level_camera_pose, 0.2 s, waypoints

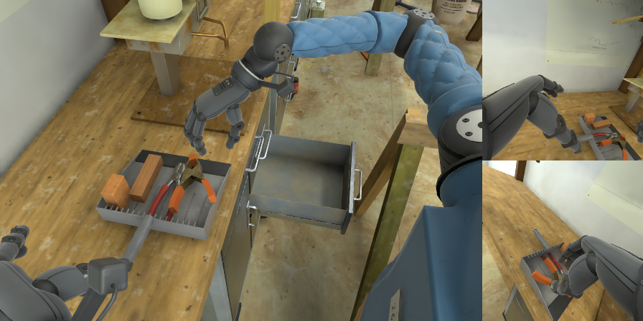R -68 512 483, -9 98 -17, -96 -13 -24, 40, tips 17 19 124, 26 75 125, 6 75 124, -15 75 121. L -202 356 174, 3 68 73, 97 15 -17, 96, tips 17 13 122, 29 -106 124, 6 -107 125, -18 -107 121. Camera 1616, -3 76 65, 100 4 0
R483628371491598483404487476040t500500500i500500500m500500500r500500500 L449589293503568573597515483096t500500500i500500500m500500500r500500500

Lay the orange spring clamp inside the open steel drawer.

R480632368492599485409487462040t499500500m500499500
